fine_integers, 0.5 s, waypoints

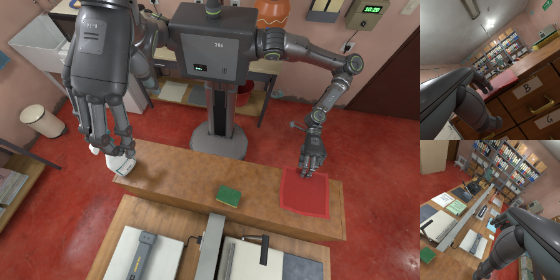R 708 34 583, 0 0 -100, 100 0 0, 114, tips 18 -13 147, 25 124 148, 5 125 149, -15 125 145, -33 123 122. L 480 520 -10, 62 1 -78, -78 -1 -62, 70, tips 18 -12 148, 28 -99 149, 7 -100 149, -12 -48 78, -25 -46 71. Camera 870 215 860, -45 -16 -88, -24 97 -5
70850,3353,58265,-22213,-22213,46,11420,1774,-1265,14698,2509,12407,14843,469,12464,14913,-1493,12508,14473,-3344,12295,12239,48020,51980,-1028,-18462,18127,-6359,6958,1833,-1232,14813,2810,-9950,14932,724,-9989,14937,-1171,-4814,7848,-2494,-4636,7090

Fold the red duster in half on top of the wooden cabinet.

70958,3344,58221,-22218,-22210,26,11420,1774,-1263,14699,2510,12407,14843,469,12463,14914,-1494,12507,14473,-3344,12294,12240,49790,52296,-90,-16906,16758,-8171,6380,1739,-1536,14815,2812,-9592,14933,731,-9560,14926,-1171,-4714,7848,-2549,-4638,7129
